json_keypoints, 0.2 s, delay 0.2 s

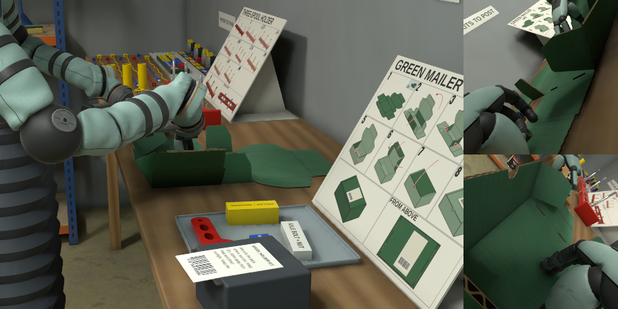R 425 -49 12, 12 2 -99, 9 100 3, 81, tips 11 -11 103, 16 85 105, 2 86 104. L 369 204 11, 33 -24 -91, -70 59 -41, 29, tips 14 -10 91, 13 -68 91, 5 -37 62. Base. Camera 284 -1376 446, 16 94 -29, 99 -17 0
{"right": {"points": [411.1, -51.3, 130.7, 421.0, -99.5, 10.2, 429.8, 0.7, 12.9], "thumb": [11.4, -11.2, 102.9], "index": [16.5, 85.0, 105.5], "middle": [1.9, 85.6, 104.1]}, "left": {"points": [330.4, 232.9, 120.3, 352.1, 218.1, 0.6, 386.7, 189.2, 20.6], "thumb": [14.1, -10.2, 90.7], "index": [13.1, -67.6, 91.4], "middle": [5.4, -36.6, 62.3]}, "base": [0.0, 0.0, 0.000]}

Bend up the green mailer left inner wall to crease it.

{"right": {"points": [413.3, -48.8, 117.1, 421.1, -100.7, -1.8, 429.7, -0.8, -2.6], "thumb": [12.7, -8.8, 104.1], "index": [17.5, 86.7, 105.0], "middle": [3.2, 87.8, 105.4]}, "left": {"points": [309.6, 219.7, 134.3, 357.8, 213.9, 21.9, 386.4, 182.9, 46.2], "thumb": [11.7, -11.4, 90.6], "index": [13.1, -67.6, 91.3], "middle": [5.7, -36.7, 62.8]}, "base": [0.1, 0.0, 0.000]}
